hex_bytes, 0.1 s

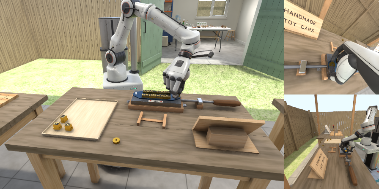R 179 392 706, -1 100 -3, -60 -3 -80, 7, tips 18 46 154, 27 86 157, 9 62 92, -14 59 82, -31 58 74. Base. Camera 1294, 0 47 88, 100 1 0

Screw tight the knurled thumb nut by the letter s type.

8008008007FB8057E7FFF7B376C84D7EE88A8518008008178017F4819800800800800800800
